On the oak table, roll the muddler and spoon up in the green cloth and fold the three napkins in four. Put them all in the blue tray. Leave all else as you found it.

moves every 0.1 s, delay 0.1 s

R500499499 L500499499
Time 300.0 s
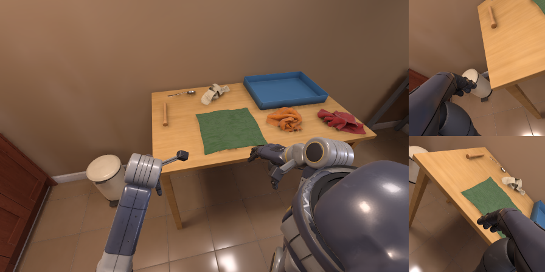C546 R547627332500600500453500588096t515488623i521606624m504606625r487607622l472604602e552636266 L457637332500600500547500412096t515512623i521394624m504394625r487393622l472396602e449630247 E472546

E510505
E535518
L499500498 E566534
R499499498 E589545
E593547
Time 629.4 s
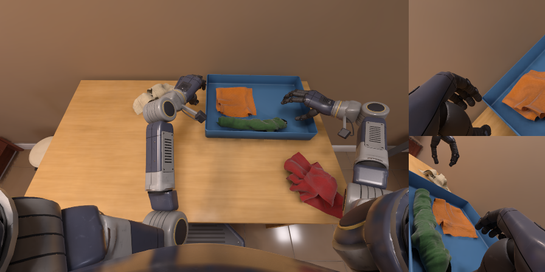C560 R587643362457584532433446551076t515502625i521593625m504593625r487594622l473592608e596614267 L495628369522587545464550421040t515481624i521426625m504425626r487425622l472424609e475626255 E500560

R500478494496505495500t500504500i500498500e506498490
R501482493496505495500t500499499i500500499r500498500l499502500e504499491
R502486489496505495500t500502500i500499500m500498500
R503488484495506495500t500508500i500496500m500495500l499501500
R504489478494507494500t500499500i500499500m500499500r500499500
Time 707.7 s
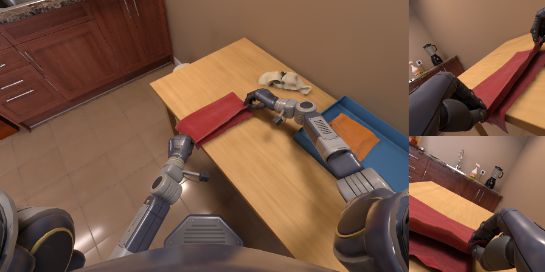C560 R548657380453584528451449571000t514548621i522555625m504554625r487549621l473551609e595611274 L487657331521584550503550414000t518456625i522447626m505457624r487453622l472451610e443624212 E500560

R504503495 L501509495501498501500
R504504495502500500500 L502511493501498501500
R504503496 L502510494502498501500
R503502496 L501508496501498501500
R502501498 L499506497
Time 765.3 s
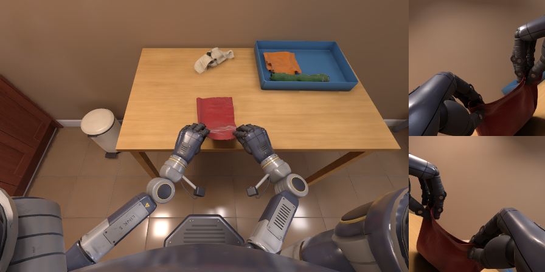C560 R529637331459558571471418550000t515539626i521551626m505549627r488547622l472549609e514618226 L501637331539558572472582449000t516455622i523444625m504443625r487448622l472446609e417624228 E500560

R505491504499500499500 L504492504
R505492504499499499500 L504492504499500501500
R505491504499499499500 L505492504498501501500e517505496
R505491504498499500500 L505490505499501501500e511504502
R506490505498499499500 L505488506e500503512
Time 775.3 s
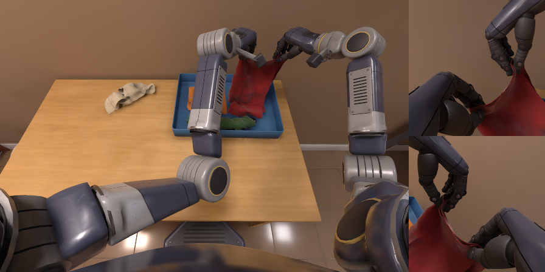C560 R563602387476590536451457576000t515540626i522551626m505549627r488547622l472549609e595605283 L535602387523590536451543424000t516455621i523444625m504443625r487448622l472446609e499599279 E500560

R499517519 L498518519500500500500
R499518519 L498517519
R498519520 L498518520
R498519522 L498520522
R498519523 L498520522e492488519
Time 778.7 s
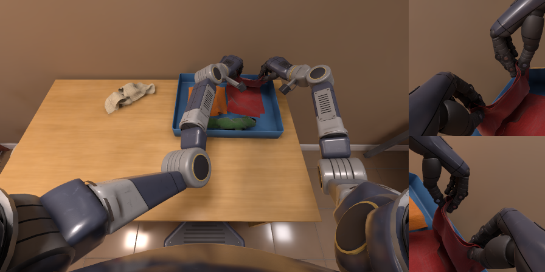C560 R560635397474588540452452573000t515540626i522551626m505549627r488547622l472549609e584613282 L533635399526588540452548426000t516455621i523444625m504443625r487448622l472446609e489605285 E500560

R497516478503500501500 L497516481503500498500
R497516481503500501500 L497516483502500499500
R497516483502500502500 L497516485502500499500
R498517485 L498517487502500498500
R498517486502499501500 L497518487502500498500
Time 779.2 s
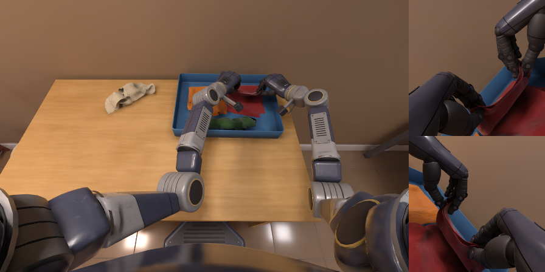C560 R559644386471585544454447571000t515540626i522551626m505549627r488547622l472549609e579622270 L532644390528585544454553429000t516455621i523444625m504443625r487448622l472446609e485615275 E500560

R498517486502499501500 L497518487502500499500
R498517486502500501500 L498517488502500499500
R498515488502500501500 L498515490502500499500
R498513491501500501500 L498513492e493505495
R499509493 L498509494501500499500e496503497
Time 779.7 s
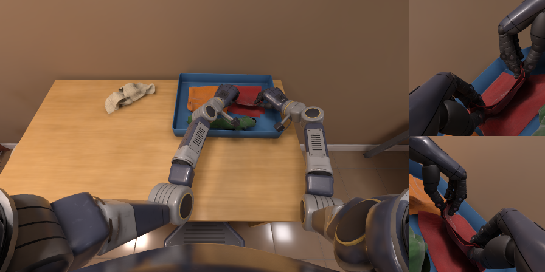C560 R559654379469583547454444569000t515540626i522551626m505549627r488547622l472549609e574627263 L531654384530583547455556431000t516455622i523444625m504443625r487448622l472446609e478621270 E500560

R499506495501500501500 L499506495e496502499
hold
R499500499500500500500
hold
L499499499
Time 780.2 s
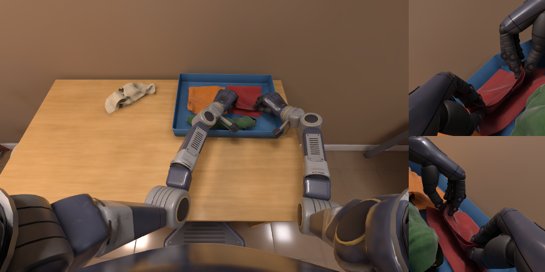C560 R558657378468582548455443569000t515540626i522551626m505549627r488547622l472549609e572627262 L531657383531582548455557431000t516455622i523444625m504443625r487448622l472446609e477622268 E500560

hold
Rt503533485i498482492 Lt502483492i497513495m500506497
R499498498t502525489i498487494m499494495r500502500l500503501 Lt501488495i498510496m500504498
Rt501512496i499495498m499499498r500505500l500505501 Lt501491497i498509497
R500499498t500497499i501506500m499509500r500510500l500510500 L499499498t502495498i500507498m500503499r500499500l500498500
R500499498501500500500t501499499i501501499m500504499r500506500l500505500 L499499498501500499500t501504501i500501499m500499500r500494500l500494500
R499499497t501492499i501508499m500510499r500509500l500505499 L499499498t500510502i500497500m500497500r500492500l500493500
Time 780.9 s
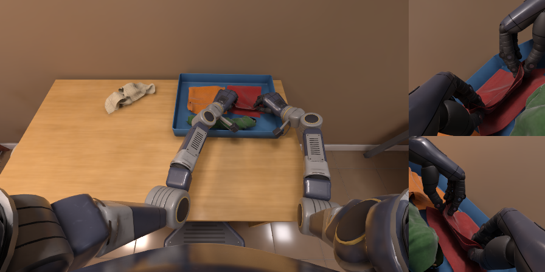C560 R559657377469582548455442568000t515540625i521555626m504554626r488554622l473555609e572627262 L531657382531582548456557431000t515456622i521444625m504443625r487447622l472445609e477622268 E500560

Rt500496499i500503499m500503499r500503500l500503500 L498499498t500511502i499495500m500496500r500492500l500493500
R499500498t500493500i500507500m500507500r500507500l500507500 L499499497501500500500t500511502i500493501m500495501r500494500l500494500
R500500498501500501500l500507500 Lr500496500l500495500
Rt500495500i500505500m500505500r500506500l500507500 L499499498t500504500i500497500m500496500r500496500l500496500
Ri500503500 Lt500502500l500497500
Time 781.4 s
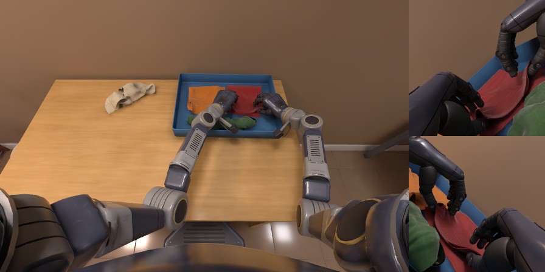C560 R559657377468581549456441568015t515532624i521562625m504562625r488562622l473564609e572628261 L531657382532581549456559432017t515469624i521437626m504438626r487437622l472435609e475623268 E500560

Rt500498500 Li500499500
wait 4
L500498499
hold
hold
hold
R500498496t500499500i500501500m500501500r500501500l500501500 L498498497501500499500t500501500i500499500m500499500r500499500l500499500
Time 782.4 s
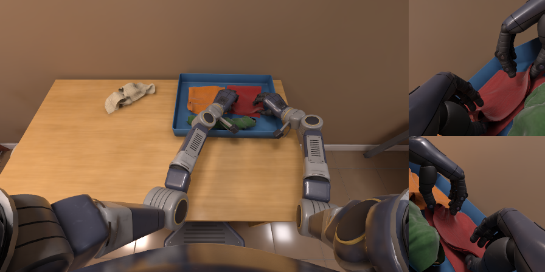C560 R559657377468581549456441568019t515529624i521564625m504564625r488565622l473567609e572628261 L531657382532581549456558432020t515470624i521436626m504435625r487435622l472433609e475623268 E500560

R500497494501499500500t500498500i500502500m500502500r500502500l500502500 L497497495t500502500i500498500m500498500r500498500l500498500
R501495493502499501500i500502500 L495496493501501499500
R502494492t500497500i500502500m500502500r500502500l500502500 L495495492502501499500t500503500i500498500m500498500r500498500l500498500
R502493491501499501500 L494495492502501499500t500502500
R502493491i500502500m500502500r500501500l500502500 L494493491t500502500i500498500l500498500
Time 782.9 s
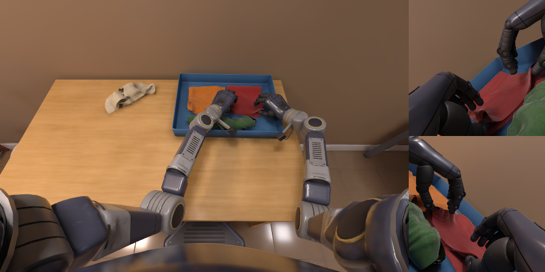C560 R560656374467580551456439566023t515527624i521566625m504566625r488567622l473569609e571629259 L529656380533580551456561434024t515473624i521434626m504433625r487433622l472431609e473625265 E500560

R502491491r500501500 L494491491m500499500r500499500
R502488491t500499500r500501500 L495490491
R502485491 L493488492
R502484491i500501500m500501500r500501500l500501500 L492486491t500501500i500499500m500499500r500499500l500499500
R501483491t500499500e502501495 L492485491
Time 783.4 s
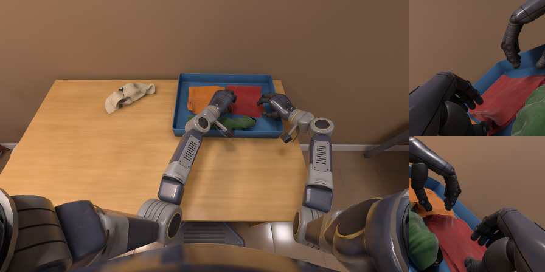C560 R561650370466579551456439565027t515526624i521568625m504568625r487569622l473570609e569629256 L527651375534579551456561434027t515474624i521432626m504432625r487431622l472429609e471627260 E500560

R501482491t500498500i500502500m500502500r500501500l500502500 L491483492t500502500i500499500m500498500r500498500l500499500
R501481490i500501500m500501500r500501500 L490482492i500499500r500499500l500499500
R499482489t500498500i500502500m500502500r500502500l500502500 L489482491t500502500i500498500m500498500r500498500l500498500
R496481488499502499500 L485480491499498501500
R494479488498503498500t500498500i500502500m500502500r500502500l500502500 L482478491498497501500t500502500i500498500m500498500r500498500l500498500
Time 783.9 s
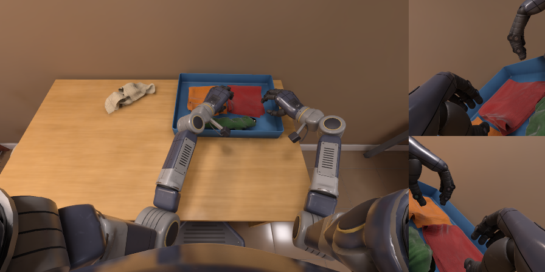C560 R562640365466579551456439565031t515524624i521570625m504570625r487570622l473573609e568630252 L522642371534579551456561434031t515476624i521430626m504430625r487430622l472428609e470628255 E500560

R492478487497504498500 L480477491497497501500
R492478487496504498500t501497500i500502500m500502500r500502500l500502500 L479477492496496502500t500503500i500498500m500498500r500498500l500498500
R492480488497504498500 L480478493496496502500
R492483489497504498500t500497500i500502500m500502500r500503500l499502500 L482480494497496502500t501503500i500497500m500498500r500498500l500497500e508497500
R493488492497503499500 L486485495497497502500
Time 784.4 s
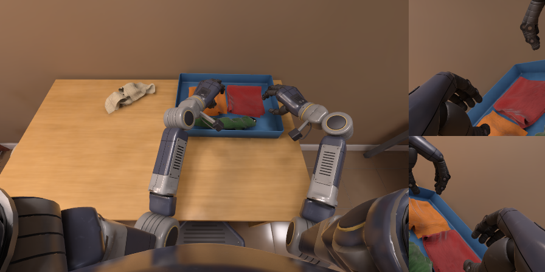C560 R559629358473583549458444572037t515521624i521573625m504573625r487573622l473575609e564631249 L511630367528583548459556428037t514479624i521428626m504427625r487427622l472425609e470628253 E500560

R496492495 L491490496498498501500
R498496497l500501500 L495495498
R499498498
hold
hold
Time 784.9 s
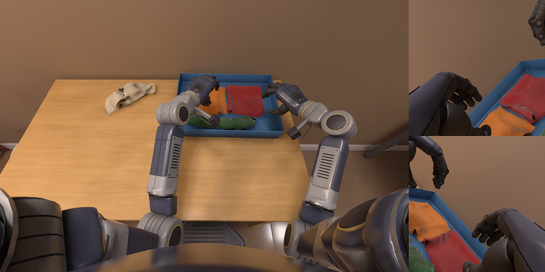C560 R557625356475585547460447574040t515519624i521574625m504574625r487575622l472577609e563631248 L507626366525585547461553425040t515481624i521425626m504426625r487426622l472423609e472627253 E500560

hold
B500505500
B499514500
B498524500
R494498499500500499500 B498533500
B498542500
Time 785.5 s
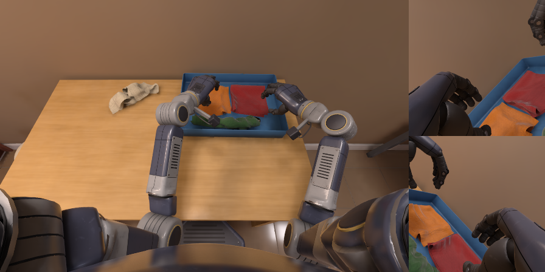C560 R556626356474584547460446574040t515519624i521574625m504574625r487575622l472577609e563631248 L506626365525585547460553425040t515481624i521425626m504426625r487426622l472423609e472628253 E500560

B497549499
B496555499
B496559500
B496563500
B496565500
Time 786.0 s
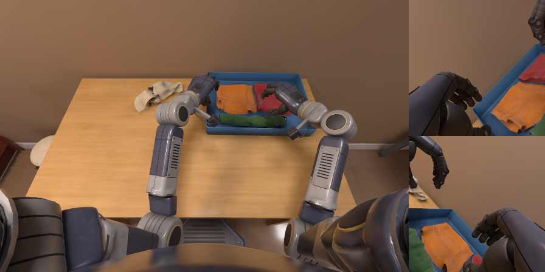C560 R557626356475585547460447574040t515519624i521574625m504574625r487575622l472577609e566631249 L506626366525585547461553425040t515481624i521425626m504426625r487426622l472423609e475628253 E500560

B496566499
R499499499 B496565499
B496563500
B496559500
B497554500
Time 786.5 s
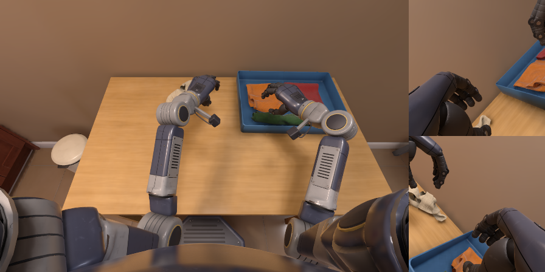C560 R557625356475585547460447575040t515519624i521574625m504574625r487575622l472577609e567631249 L507626366525585547461553425040t515481624i521425626m504426625r487426622l472423609e476627253 E500560

B497548500
B498540500
B498532499
B498523500
B499513500
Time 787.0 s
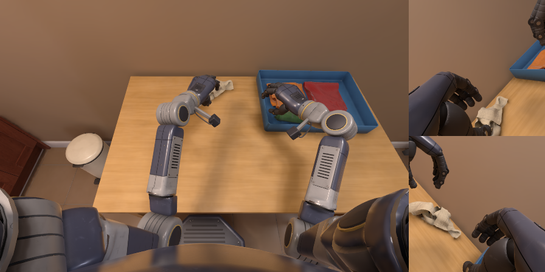C560 R558625356475585547460447575040t515519624i521574625m504574625r487575622l472577609e566631249 L507626366525585547461553425040t515481624i521425626m504426625r487426622l472423609e475627253 E500560

hold
hold
hold
hold
hold
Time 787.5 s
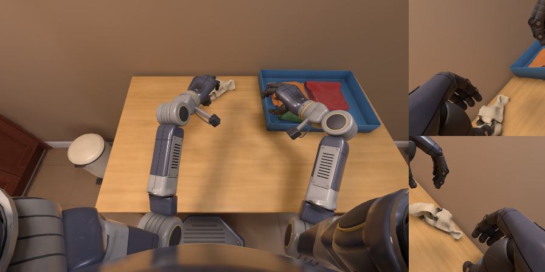C560 R557626356475585547460447575040t515519624i521574625m504574625r487575622l472577609e562631249 L507626366525585547460553425040t515481624i521425626m504426625r487426622l472423609e471627253 E500560

R493499505t500499500i500501500m500502500r500501500l500501500 L490498495499500499500
R489500512500498500500t500498500i500503500m500503500r500502500l500502500 L484498492497501497500
R486500517499497499500 L479497491496501496500
R483500521499497499500t500498500i500503500m500502500r500502500l500502500 L474497489495500495500
R480501525500497499500l500502500 L470497487494500494500
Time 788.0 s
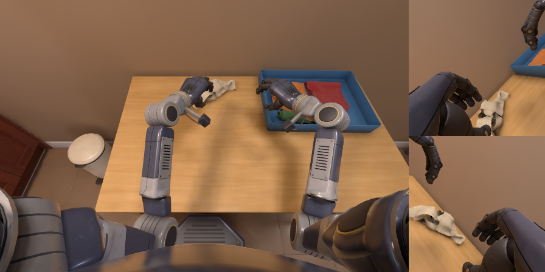C560 R553626362474585545457448574044t515517624i521577625m504577625r487577622l472579609e567630252 L500625362529586543462551423040t515481624i521425626m504426625r487426622l472423609e469629253 E500560

R478502527500497499500t500498500i500502500m500502500r500502500l500502500 L468497486493501493500
R477501527499497500500 L468497485492501493500
R476501527499497500500t500498500r500502500l500502500 L468497485492500492500
R476502527500496499500l500501500 L471498486492499492500e500500504
R477503525500496499500i500501500m500501500l500501500 L473499487492499491500
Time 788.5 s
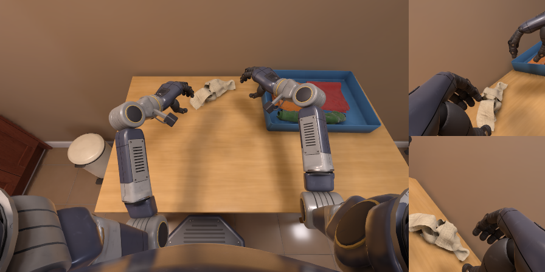C560 R540627378472587542452450572048t515515624i521579625m504579625r487579622l472581609e575625266 L483623354541586530469545416040t515481624i521425626m504426625r487426622l472423609e464630252 E500560

R478504523500497500500 L477499487492499490500
R478505521500498500500t500499500r500501500l500501500 L479500488491499490500
R477507521500498499500 L480500489491498489500
R475509522500497499500 L480500489491497488500
R475511521500497500500 L481501488491496487500
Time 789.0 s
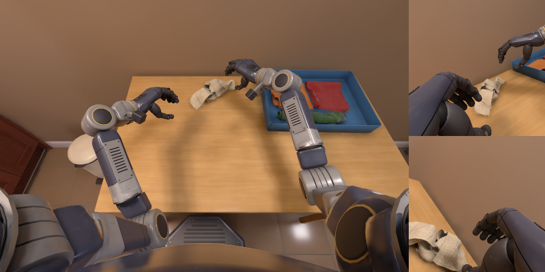C560 R528631391471587539447451569050t514514624i521579625m504580625r487580622l473582609e576619280 L471623347557580519480536409040t515481624i521425626m504426625r487426622l472423609e463630254 E500560

R476513520500497500500i500501500m500501500 L483501489491495487500
R478514518 L484501489492495487500
R480513516501498500500 L486502490493495486500
R484513513 L489502492494495487500
R488513511 L492501493495496488500e497500493
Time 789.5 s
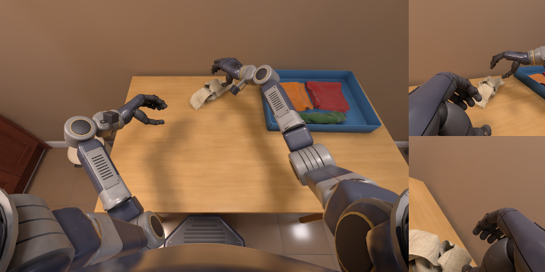C560 R515638402469587537443452567051t514514624i521580625m504580625r487581622l473582609e570613292 L463623342575565514497524403040t515481624i521425626m504426625r487426622l472423609e461631252 E500560

R491514509500500500500 L494501493495496488500e495501489
R492515507 L496501494496495489500
R493515506 L496501495497495489500
R494515505 L496501495497495489500e460501467
R495514504 L496501495497495490500e459498468
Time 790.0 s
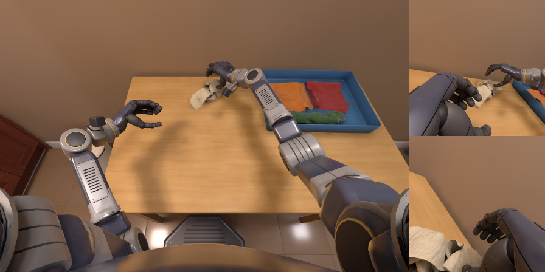C560 R510648407469588537443452567051t514514624i521580625m504580625r487581622l473582609e563609298 L461623340586548516510516402040t515481624i521425626m504426625r487426622l472423609e452632242 E500560

R495512503 L497501495498495491500e472496476
R497508502 L499501496499496493500e485496485
R499505501 L500501497499498496500e493497492
R500502500 L500500498500499498500
L501500499
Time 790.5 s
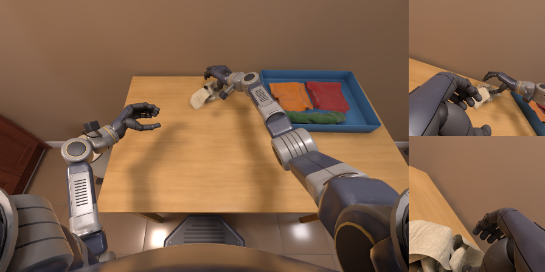C560 R509653409469588537443452567051t514514624i521580625m504580625r487581622l473582609e558607301 L460624338591537521518510402040t515481624i521425626m504426625r487426622l472423609e438630230 E500560

R501499499 L501500499500500500500
hold
Rt501502500i500497500m500497500r500497500l500497500
R500500498t501507500m501498500r500494500l500494500
R500502497499500499500t500503500m500497500r500497500l500496500
R500504497t500504500i500498500r500495500l500495500
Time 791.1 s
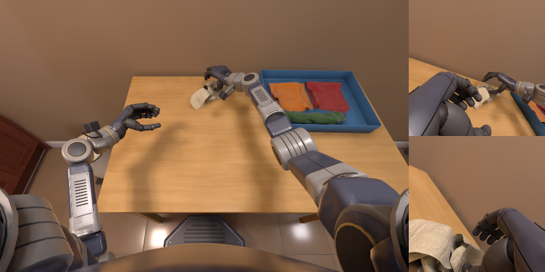C560 R509654409469588537443452567046t515517624i521578625m504578625r487577622l473578609e558607301 L460624338591537521518510402040t515481624i521425626m504426625r487426622l472423609e438630230 E500560

R499504497499500499500t501511498i499493499m500496499r500496500l500496500
R499503496499500499500t500503500i500495500m500495500
R499502497499500499500t500502500i500496500r500495500l500495500
R500501497t499500501i500497500m500496500
Ri500496500m500495500
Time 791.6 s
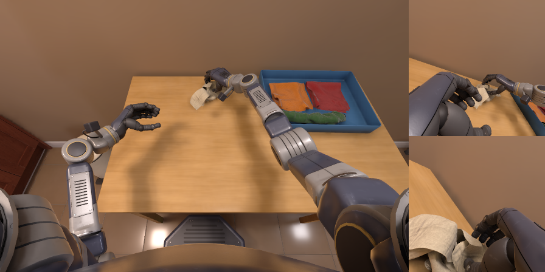C560 R508656408471589535442455568034t515523624i521572625m504573625r487571622l473572609e557607301 L460624338591537521518510402040t515481624i521425626m504426625r487426622l472423609e438630230 E500560

Rt500502500i500499500m500499500r500497500l500498500
Rt501513497i500493499m500496499r500497500l500497500
Rt502524493i499488497m500494498r500496500l500496500
R500499498t503525492i499486497m500492498
R500499497t502518493i500489497m500493498r500497500l500497500
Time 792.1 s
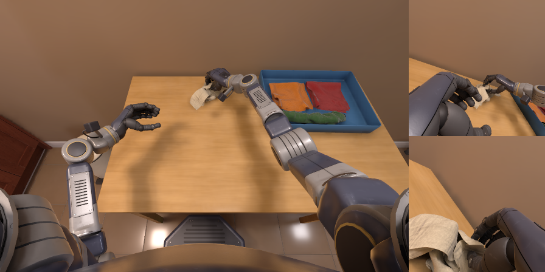C560 R508656408471589535442455568009t516540620i520561623m504566624r487566622l473568609e557607301 L460624338591537521518510402040t515481624i521425626m504426625r487426622l472423609e438630230 E500560

Rt501510496i500492498m500494499r500496500l500496500
Rt501509497i500491498r500495500l500496500
Rt501509497m500496500l500496500
Ri500490497r500496500l500496500
Rt500506498i500491497r500497500
Rt500502500i500494498m500498500r500497500l500497500
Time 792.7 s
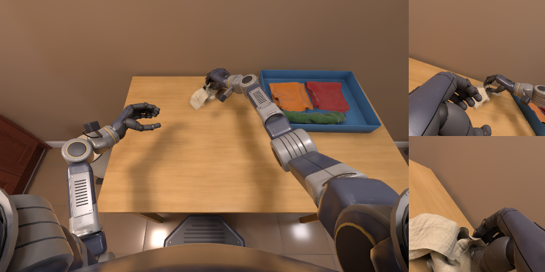C560 R508656408471589535442455568000t517545619i521560624m504560623r487559622l473561609e558608300 L460624338591537521518510402040t515481624i521425626m504426625r487426622l472423609e438630230 E500560

Rt499498502i499496500m500499501
R501499499t499496502i499497500m500500501r500498499
R502499499t499495502i500498500r500498499l500499500
R502499498r500497500l500498500
Rt499496501r500498500
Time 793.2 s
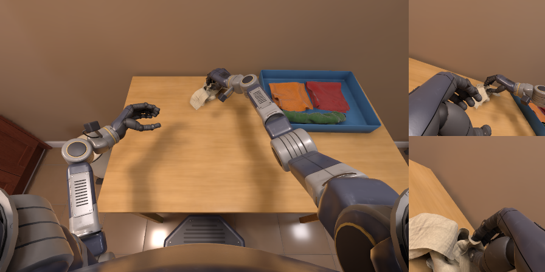C560 R509656408471589535442455568003t516540622i521558625m504559624r487556621l473558609e558608300 L460624338591537521518510402040t515481624i521425626m504426625r487426622l472423609e438630230 E500560

Rt499497501i500501500
Rt500497501
Rt500500501i500500501
Rt501509498i500495499m500498500
Rt502519493i499490497m501495499
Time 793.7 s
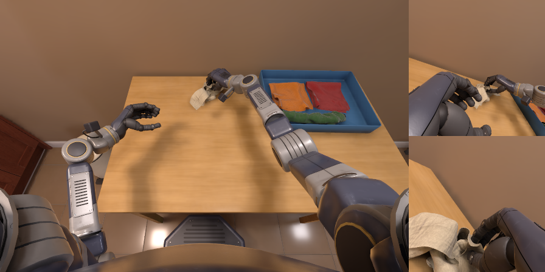C560 R509656408471589535442455568006t515537624i521558625m504559624r487554621l473557609e558608300 L460624338591537521518510402040t515481624i521425626m504426625r487426622l472423609e438630230 E500560

Rt503524489i499487494m501492497r500499500l500499500
Ri499487495r500498500l500498500
hold
hold
R501492498t503521490i499486495m500494498l500499500
R502485497501499501500r500499500
